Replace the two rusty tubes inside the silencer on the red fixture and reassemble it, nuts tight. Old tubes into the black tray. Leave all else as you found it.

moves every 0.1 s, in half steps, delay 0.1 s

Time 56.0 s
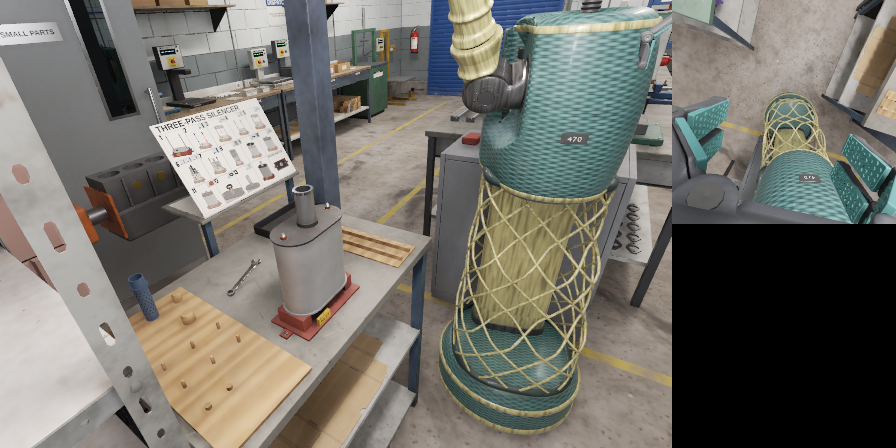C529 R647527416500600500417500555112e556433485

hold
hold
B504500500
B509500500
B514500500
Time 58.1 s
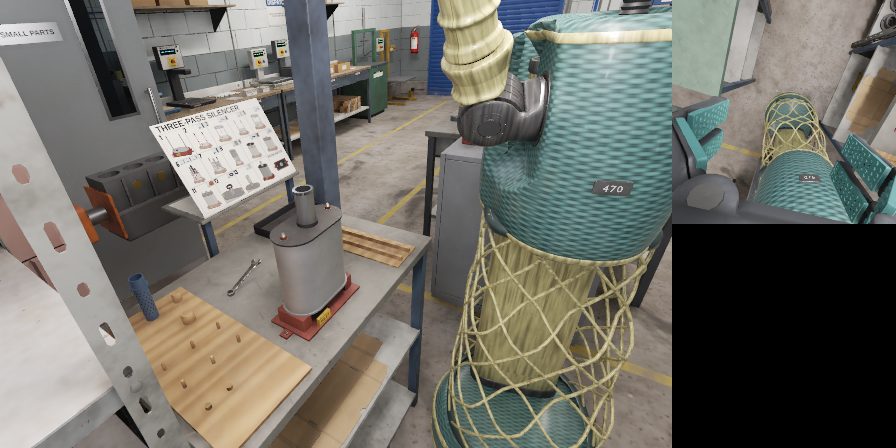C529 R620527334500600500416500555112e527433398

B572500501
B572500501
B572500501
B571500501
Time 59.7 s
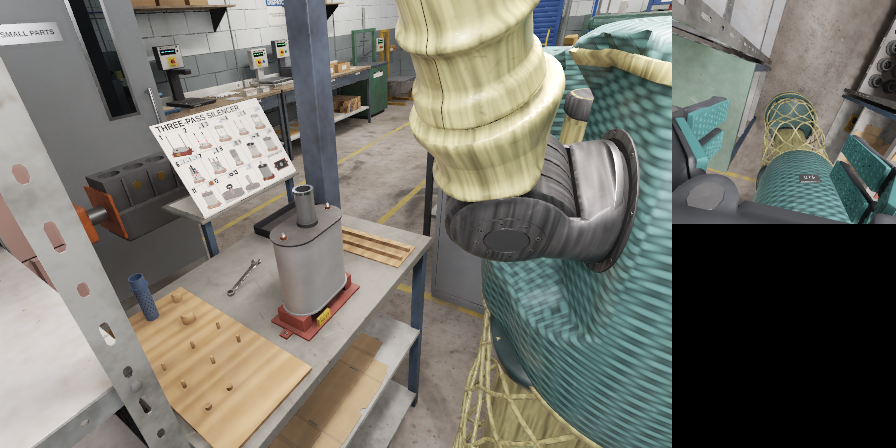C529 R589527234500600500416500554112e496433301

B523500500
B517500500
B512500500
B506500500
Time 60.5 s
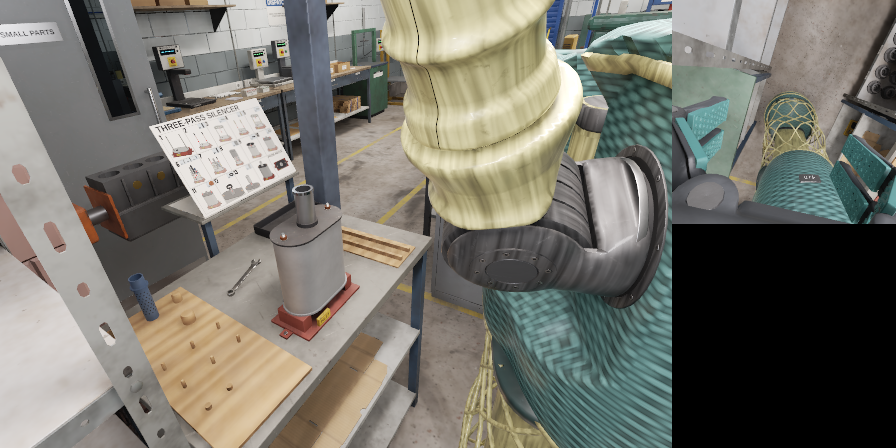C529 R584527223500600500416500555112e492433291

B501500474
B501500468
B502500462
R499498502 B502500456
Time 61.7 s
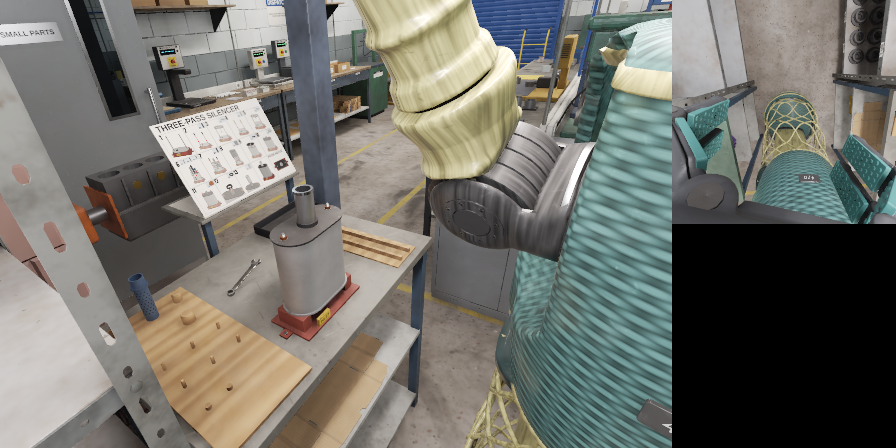C529 R535527238500600500449500586112e484433343

B504500420
B504500419
B504500417
B504500416
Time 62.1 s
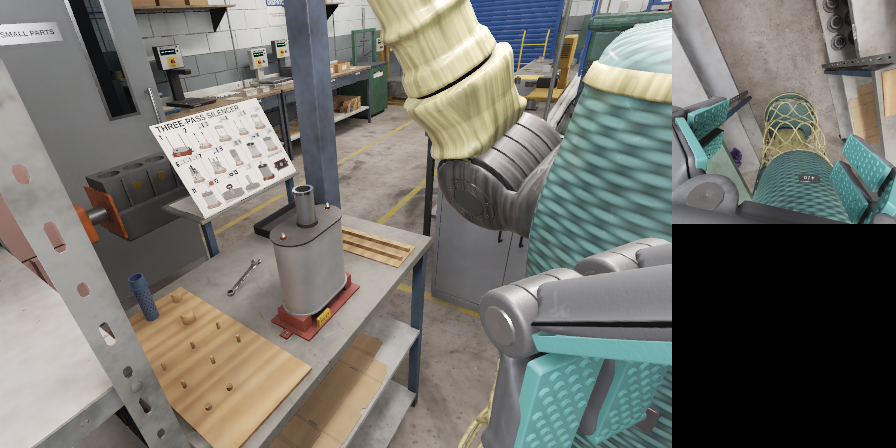C529 R516527253500600500469500595112e487434363

B504500417
B505500418
B505500418
B504500419
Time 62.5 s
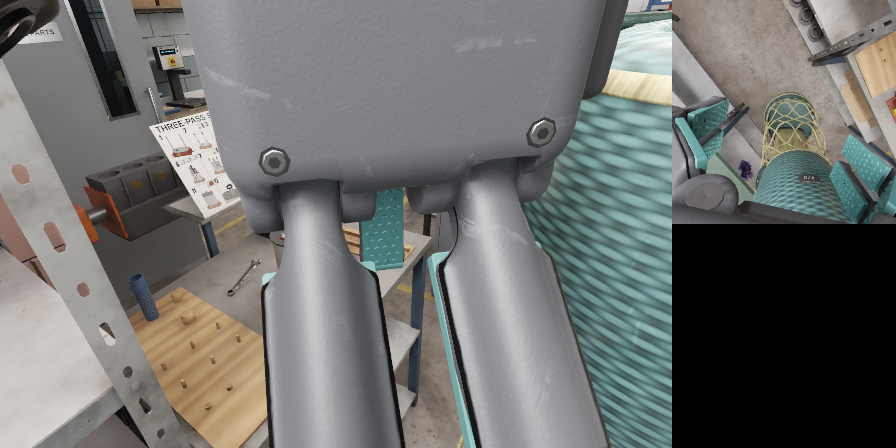C529 R496527278500600500497500600112e502434395

B504500422
B504500425
B504500427
B504500431
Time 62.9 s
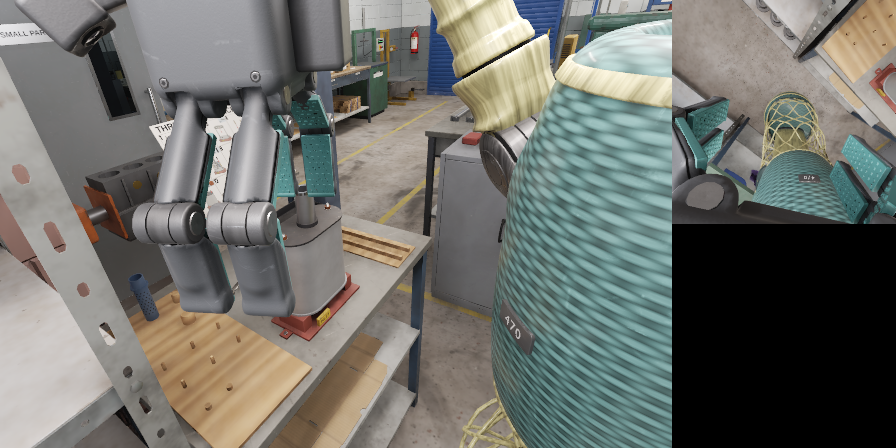C529 R486527302500600500521500598112e519434414

B503500435
B503500440
B503500445
B503500450
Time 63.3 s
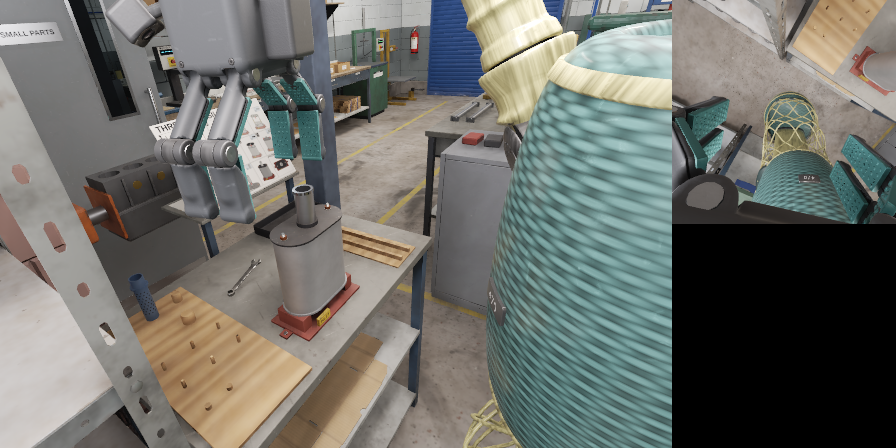C529 R482527321500600500538500593112e531434424

R500500497 B503500455
B502500461
B502500468
B502500474
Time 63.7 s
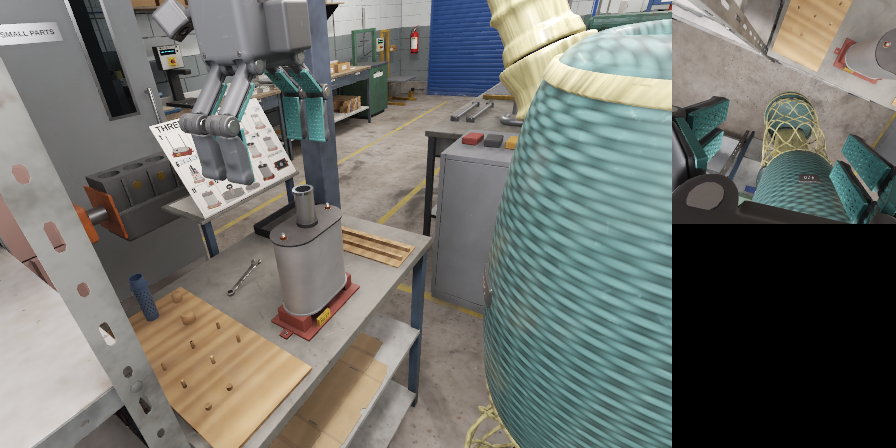C529 R481527338500600500552500586112e547433432

B501500480
B500500487
R501500496 B500500494
hold
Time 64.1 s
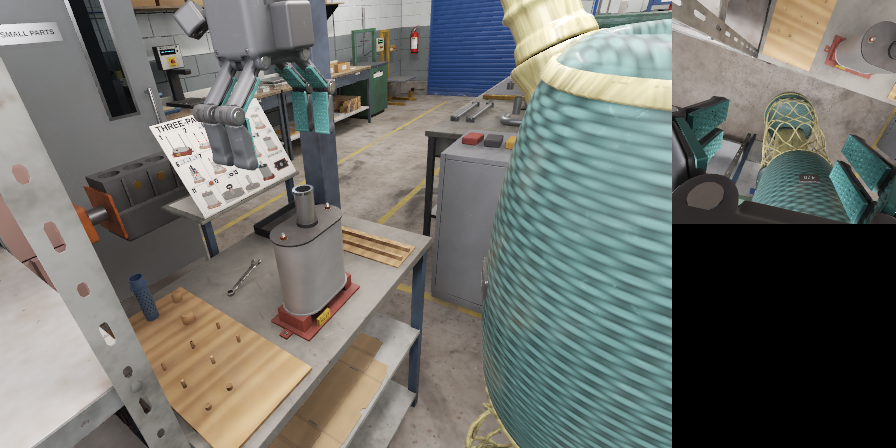C529 R481527344500600500556500583112e551433434

hold
hold
hold
hold
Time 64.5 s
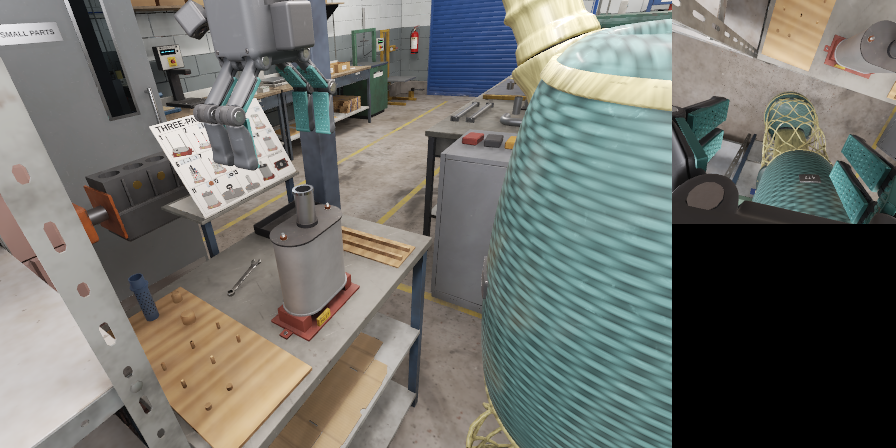C529 R482527344500600500556500583112e551433434

hold
hold
R497506530
R496514565
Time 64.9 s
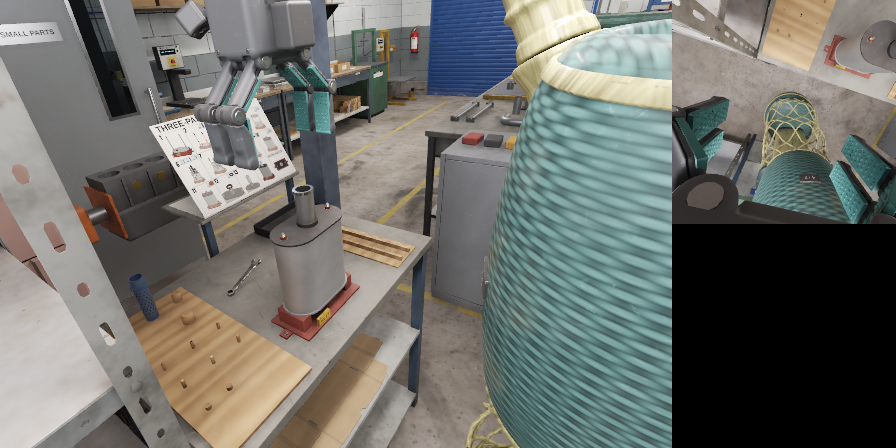C529 R481527344500600500556499583112e552434436

R494520594e523528570
R494524608e526534582
R493526612e531538581
R493528612e535538577
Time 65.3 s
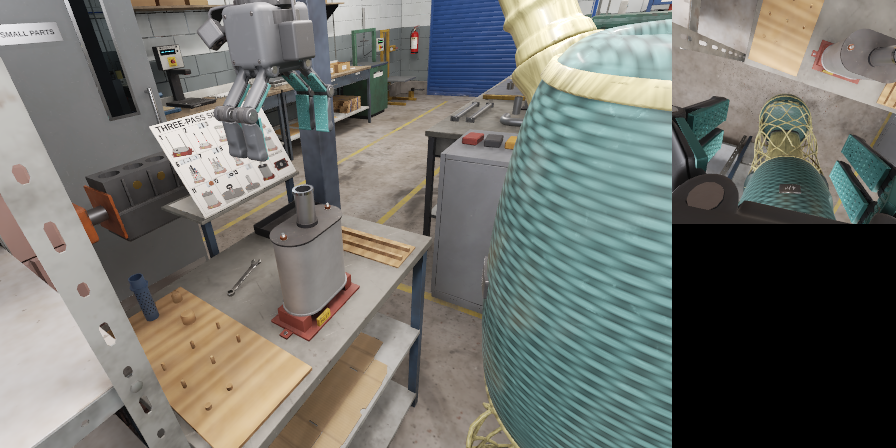C529 R480532365500600500556500583112e558441453

R491530611e534542574
R493532612e534544571
R492534614e537546568
R491534611e536546565
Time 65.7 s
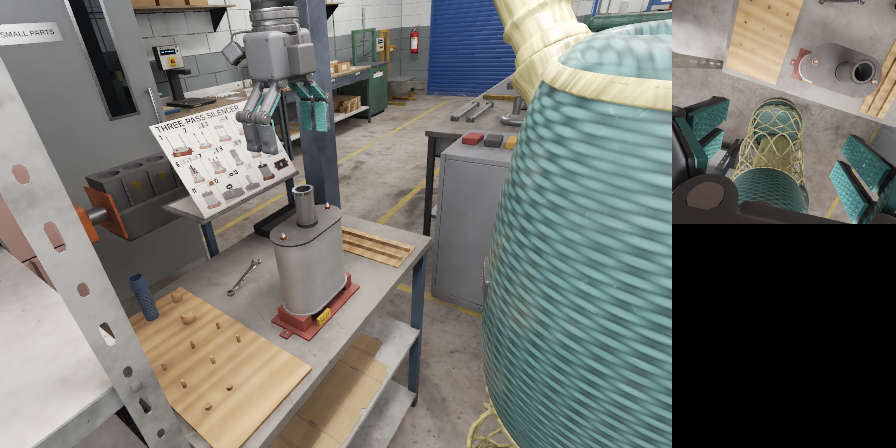C529 R479538387500600499556500583112e564449465

R492538610e534548561
R493544605502502501500e532550557
R493552592e524546548
R494556574e512540537
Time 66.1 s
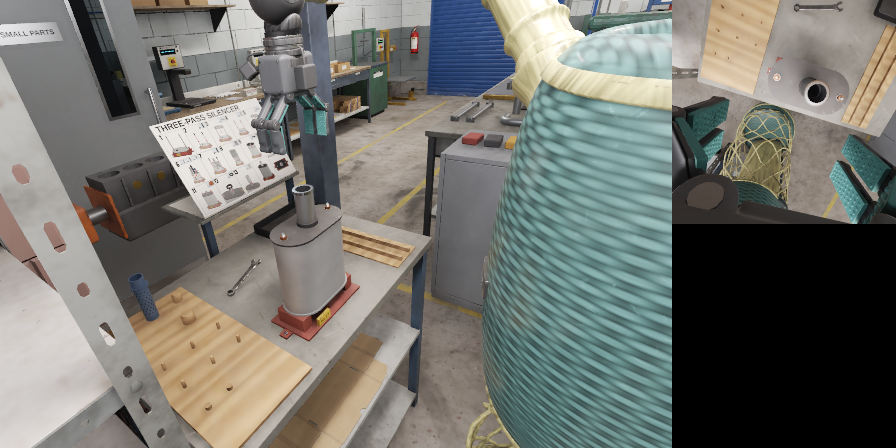C529 R477548414500600499557501582112e573463482

R496554542e502526521
R496546515e491514508
R499526502e492504501
Re497500500
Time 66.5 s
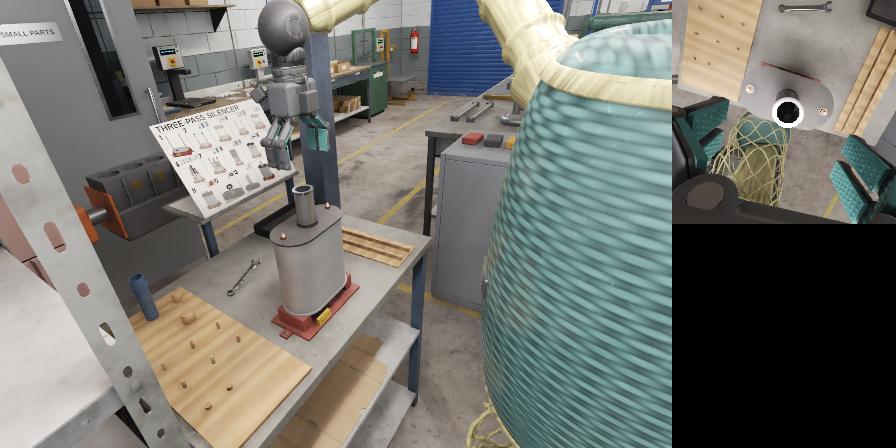C529 R476558422500600499557501582112e572467486

hold
hold
R495518504502500501460
R491540508502500501460
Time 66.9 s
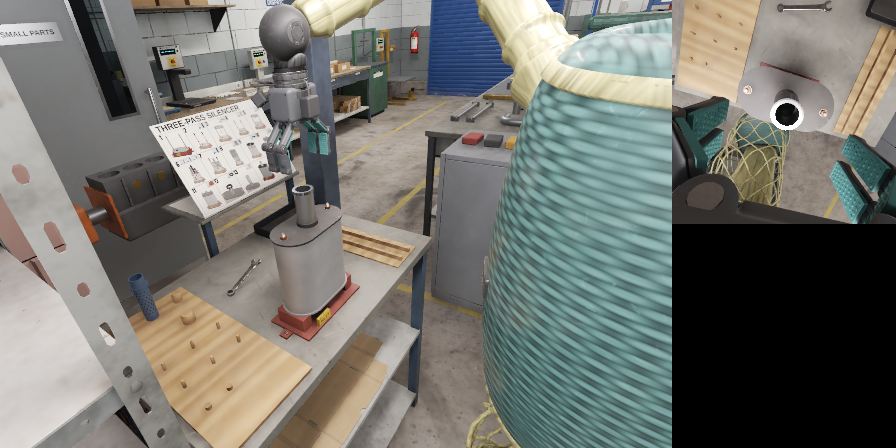C529 R477559423500600500557500582112e572467486

R492564507500500500460e474518508
R496580505500500500464e467524510
R499576502e470520507
R501556498e476514505
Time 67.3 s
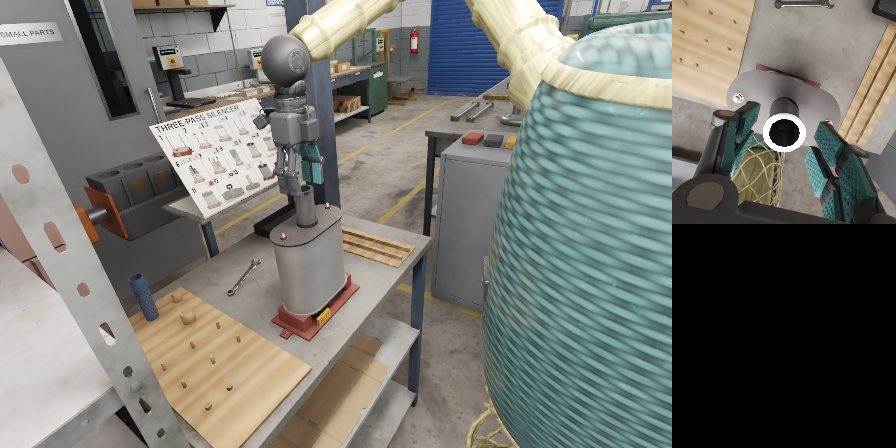C529 R475573424500600500557500582065e567471487

R502530497e488508503
Re497502500
hold
hold
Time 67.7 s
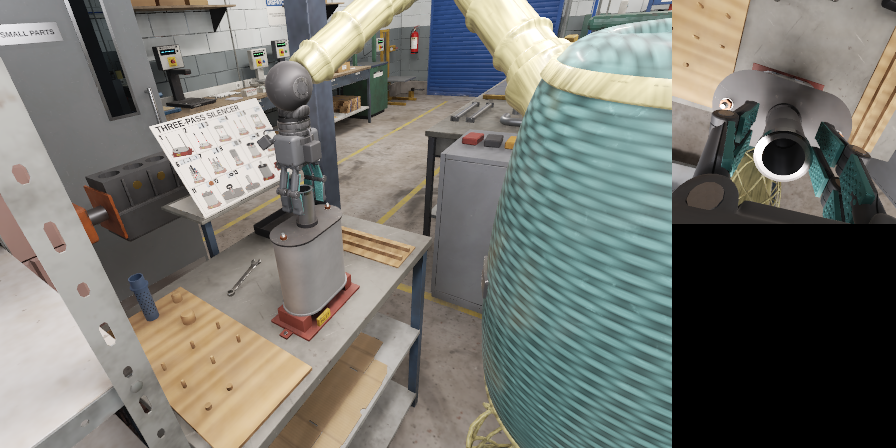C529 R475581424500600500557500582064e563473488

hold
hold
hold
R498498499
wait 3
R501500498500502500468
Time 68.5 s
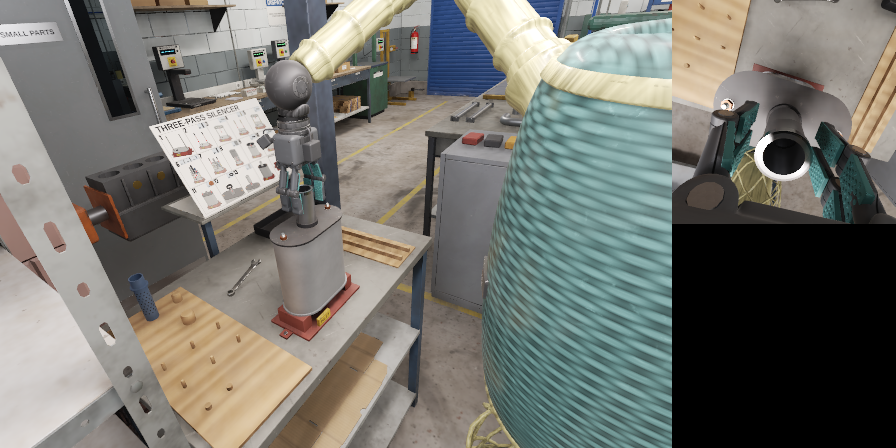C529 R475580424500600500557500582064e563472488

hold
hold
hold
hold
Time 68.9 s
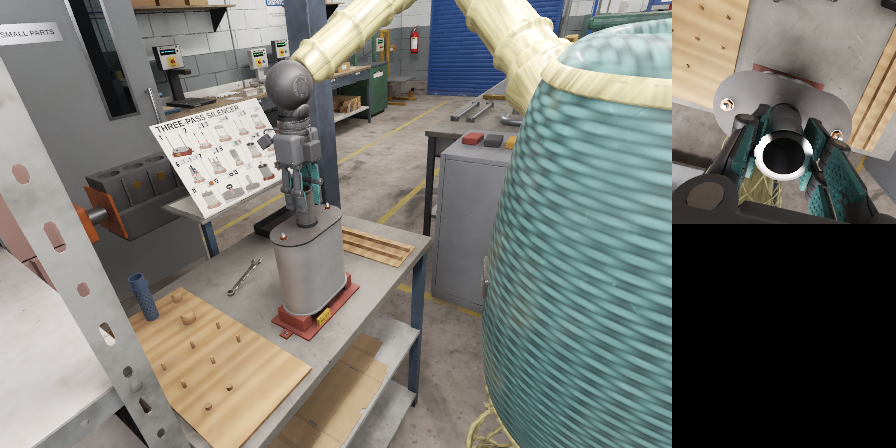C529 R475580424500600500557500582038e563472488

R498500499500498500492
R498484499
R500456497e520490497
R501434498e528486496
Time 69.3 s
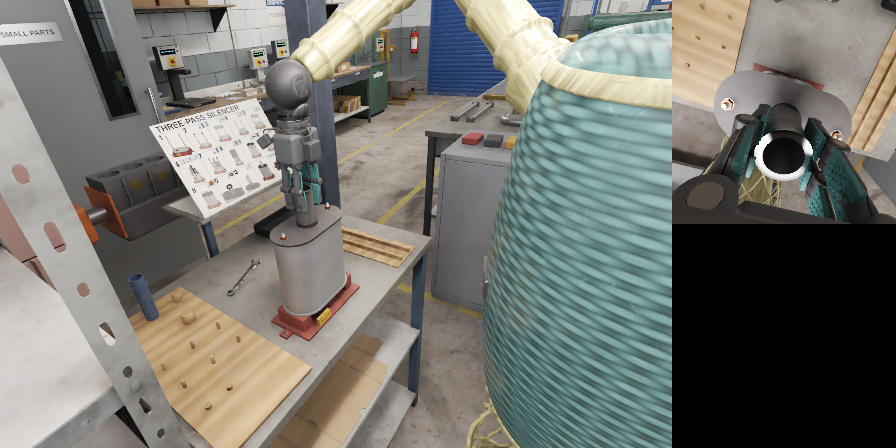C529 R475578424500600500557500582038e565471487

R500426500e529484495
R488440506e516488495
R472468517e495496496
R454502531e476506499
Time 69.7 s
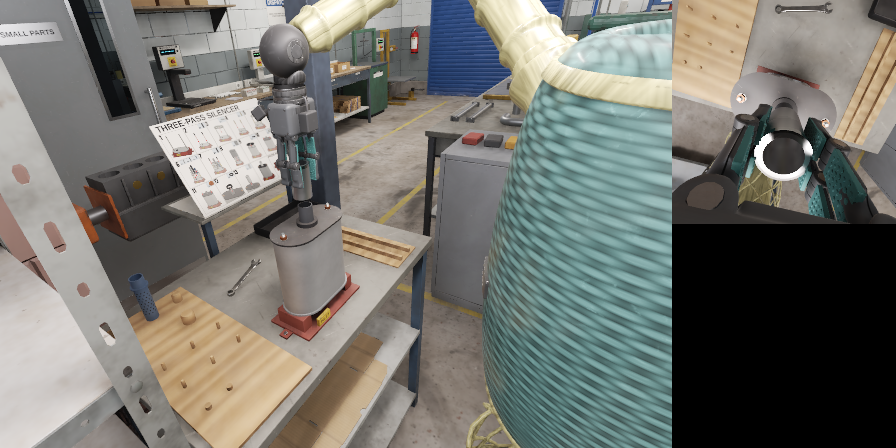C529 R474565425499600500557500582038e569469487

R433532545e456518502
R426556552e442528504
R423576552e435534503
R428592549e432540504
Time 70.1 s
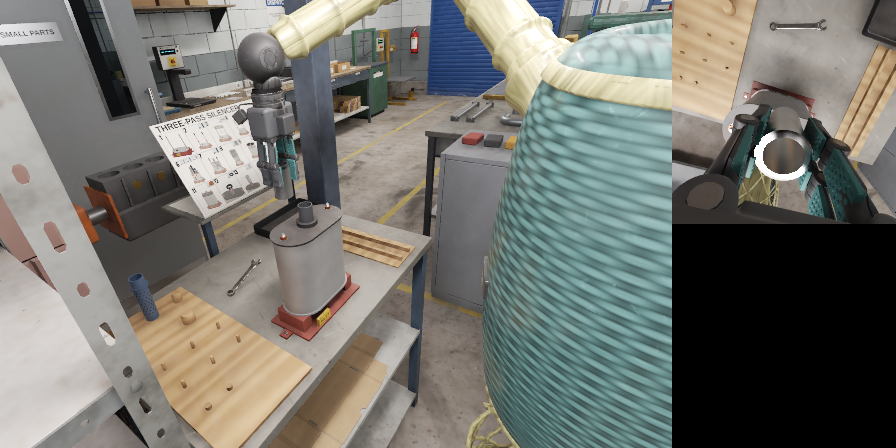C529 R459573435501600500557500582038e556475487

R437602543e434544505
R449608534e436548505
R458616529e439552504
R468622523e440554503
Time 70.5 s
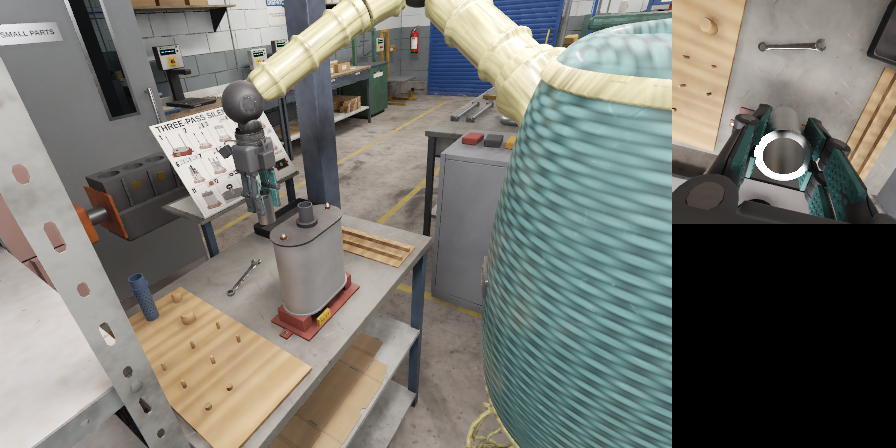C529 R447593444501600500557500582038e545483488

R475624516500502503500e443556502
R484624511e444560501
R491624506e447558497
R495610504e455552496
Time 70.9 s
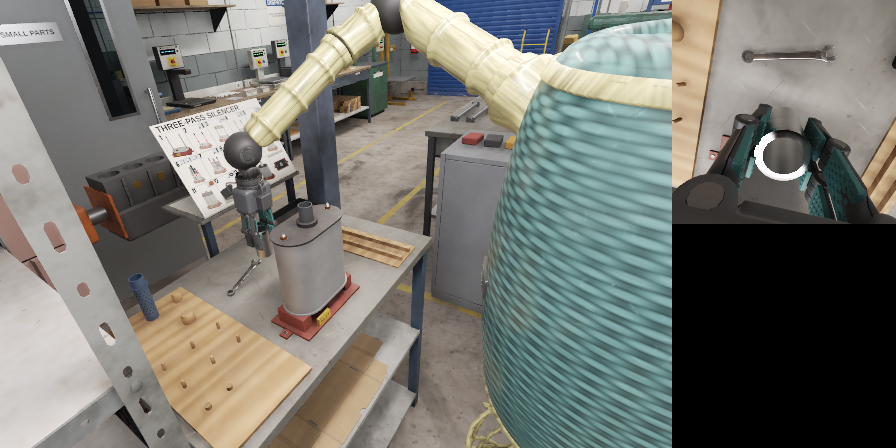C529 R441620448501600500557500582038e531495488

R499588502e465542496
R501562498e474534498
R502540497e484520498
R502520497e491512498
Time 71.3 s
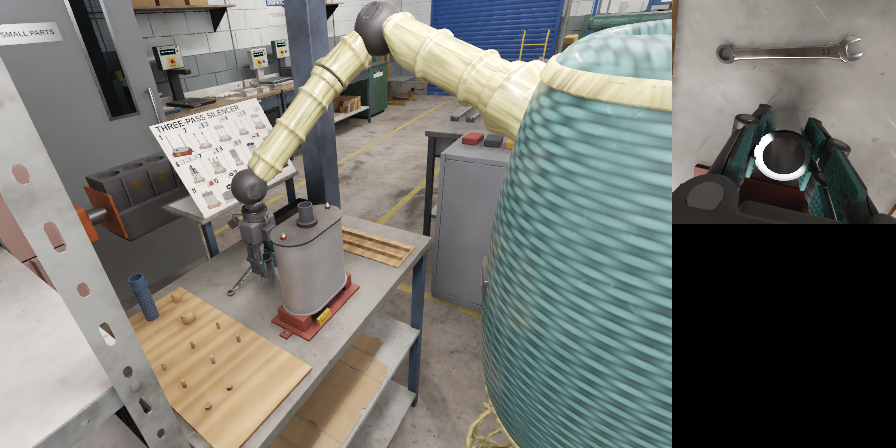C529 R440641449500600500557500582038e522506487

R501506498
hold
hold
R500500500
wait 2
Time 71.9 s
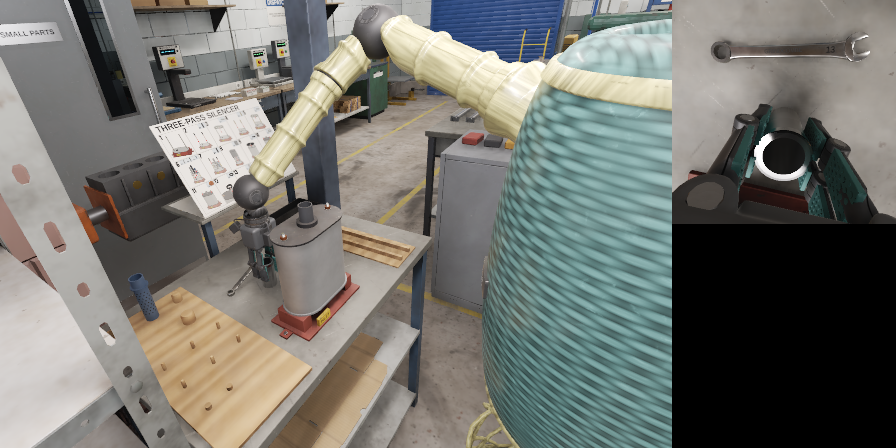C529 R440642449500600500557500582038e522506487

hold
R500498500
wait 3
R500500497500500500524
hold
hold
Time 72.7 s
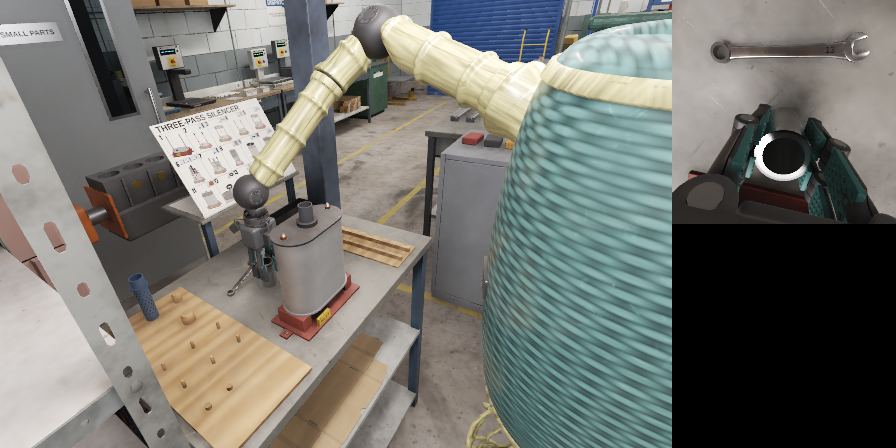C529 R440643449500600500557500582043e522506487

hold
R500494500
R501474498
R502448497
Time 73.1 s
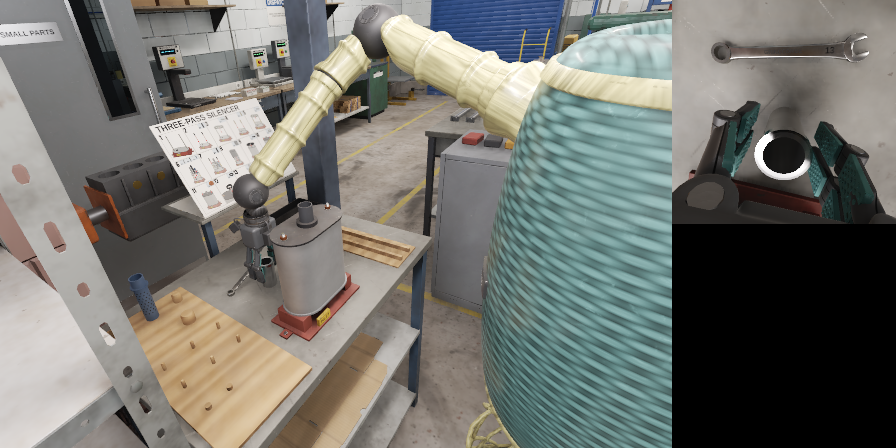C529 R440642449500600500557500582062e522506487

R505420496e534462505
R506398495e545452507
R516386489e550444503
R526384482e556442502
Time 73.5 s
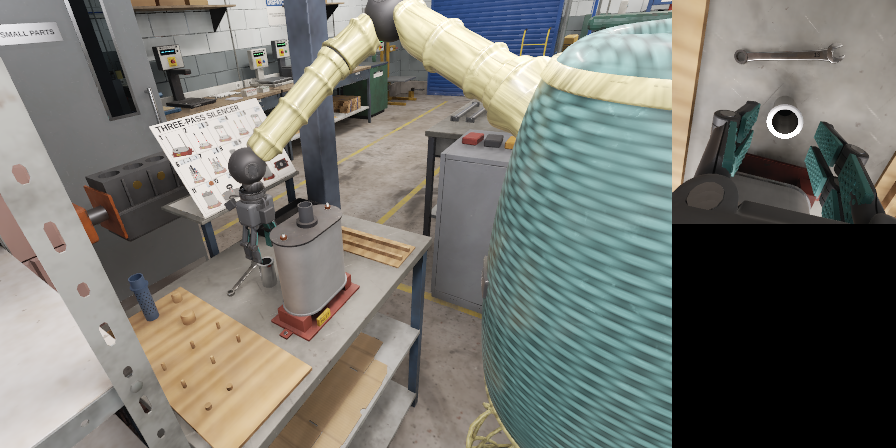C529 R442623448499600500557500582062e530497488

R536388472e560444500
R547392465e561446499
R556396459e564448498
R561402456e562452497
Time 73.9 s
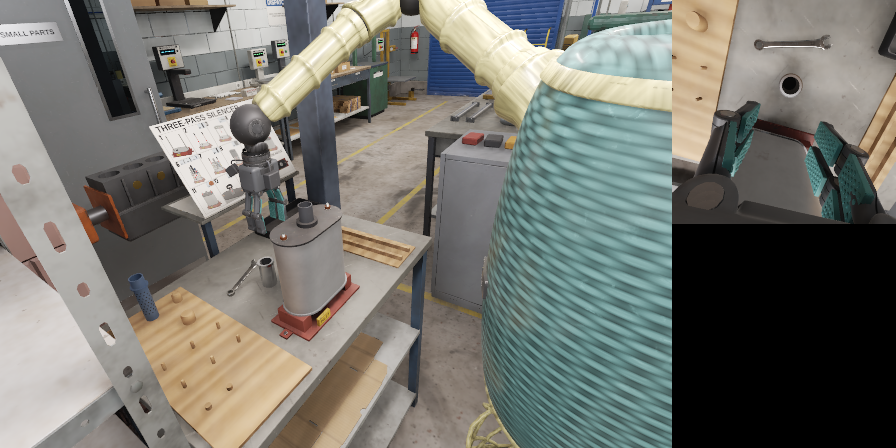C529 R452595440499600500557501582062e547482488

R566410452e564456495
R570420450e562460494
R571434449e556468495
R566452452e545476497
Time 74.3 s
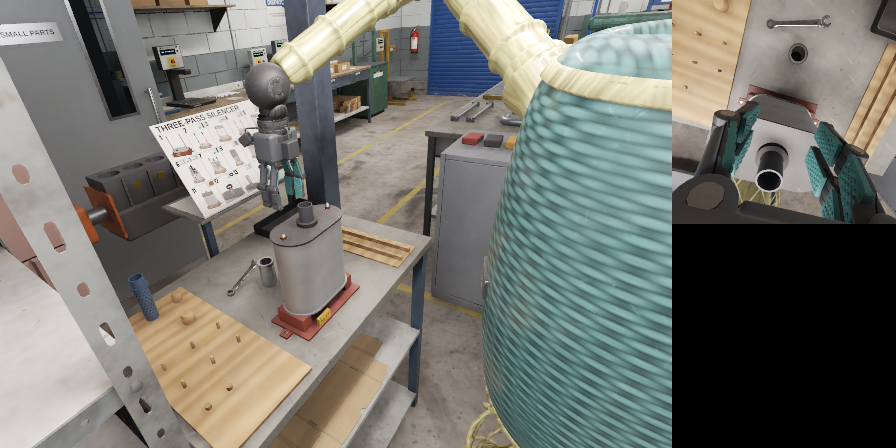C529 R467578430499600500557501582062e561473487

R552484464e527488498
R534514475e506498499
R517546488500500497500e483510502
R504562495e470516503
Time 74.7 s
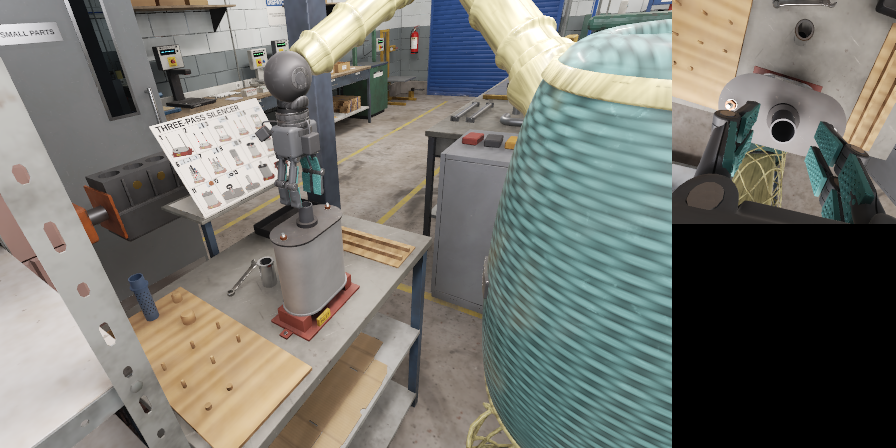C529 R475578424499600500557500582062e565471487

R500564497e468518503
R501550498e475514503
R503526500e489508502
R501508498
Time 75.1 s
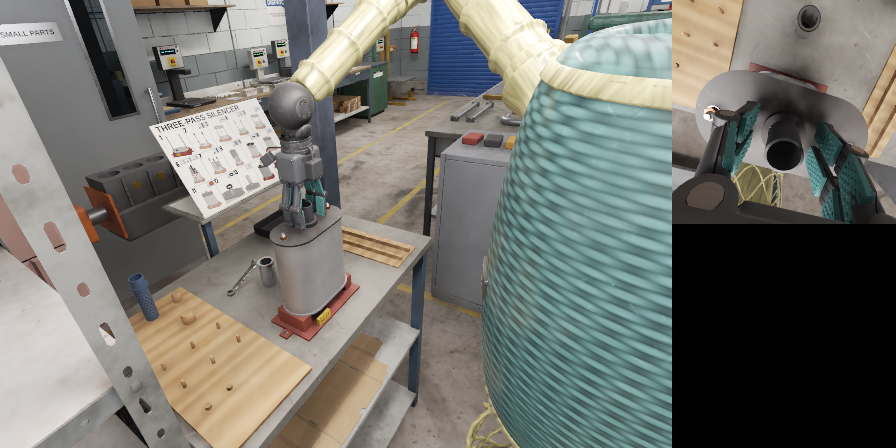C529 R475591424500600500557500582062e558475488

hold
hold
R500498500500500500479
hold
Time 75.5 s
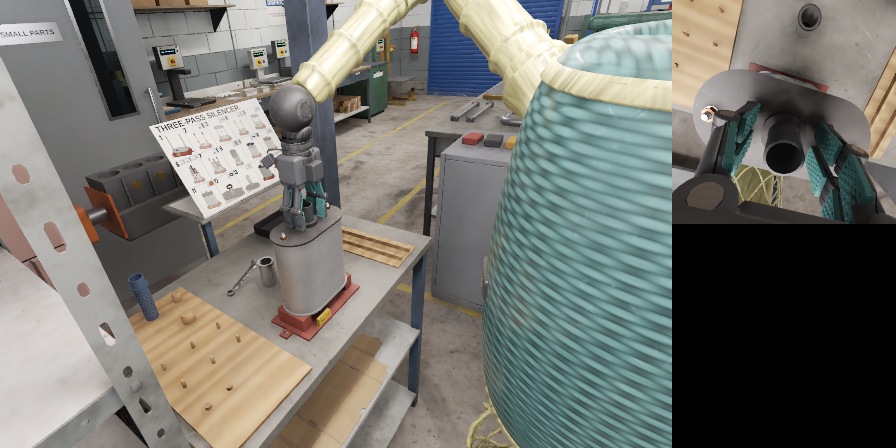C529 R475591424500600500557500582062e559475488

hold
hold
R498494499500500500495
R498472499
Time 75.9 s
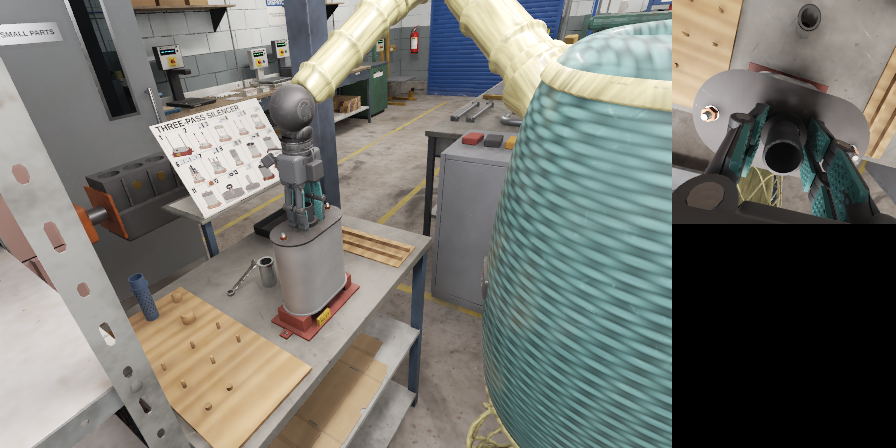C529 R475590424500600500557500582044e559475488

R501446498e525486497
R501428498e534482498
R499426502e532484497
R493444512e526492499
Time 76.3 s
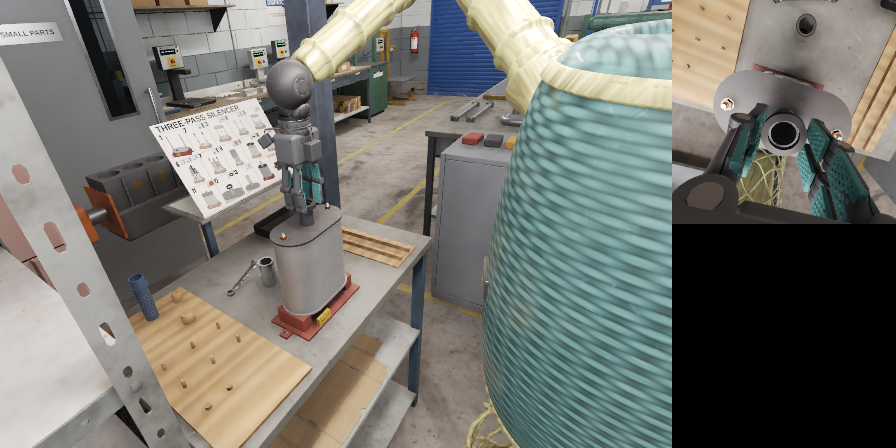C529 R475576424499600500557500582044e566471487

R487470528e516502505
R477498550e508516513
R471522568e500528520
R463544582e492538524
